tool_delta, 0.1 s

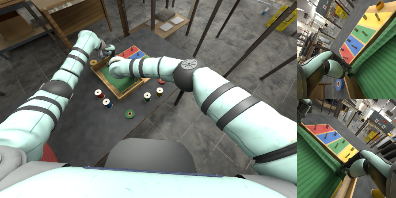R -97 520 412, -15 98 10, 67 3 74, 0, tips 12 39 103, 19 42 106, 2 44 104. L -238 509 555, -16 98 10, -67 -4 -74, 0, tips 11 -41 102, 19 -42 105, 1 -42 104. Base. Camera 582, -1 90 44, 100 1 0

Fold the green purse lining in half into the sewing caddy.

R501486503502501500500t505528483i496475485m502491495 L500520509498501500500t506474484i496524486m502509495 B500500500
